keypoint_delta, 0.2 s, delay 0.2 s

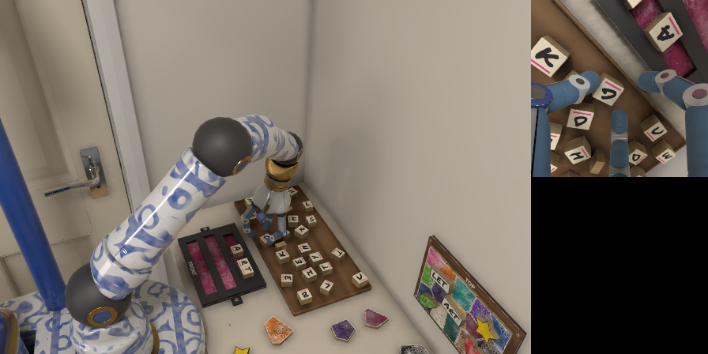R -15 884 904, -22 97 -5, -66 -11 75, 41, tips 0 -29 147, 24 15 147, -25 14 147. Camera 934, -1 62 79, 100 1 0

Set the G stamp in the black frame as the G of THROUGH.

R498505501504500496498499503t500500500i499500500m500500500
